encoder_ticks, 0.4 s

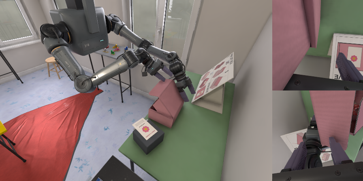R joints 48 9 -47 93 -39 -65 -5, 634 71 1015, 75 31 -59, -62 -2 -79, 54. L joints 58 11 -42 49 -36 -47 64, 786 133 889, 63 -7 -78, 11 99 0, 94. Torso joints 396. Base. Camera 871 -564 1420, -47 63 -62, 81 59 -2
2593,2149,1512,3111,1603,1306,1996,54,2704,2176,1567,2607,1635,1511,2776,94,396,0,0,2048

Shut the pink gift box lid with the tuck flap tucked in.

2602,2172,1454,3080,1677,1352,1977,54,2702,2178,1567,2611,1633,1513,2774,94,396,0,0,2048
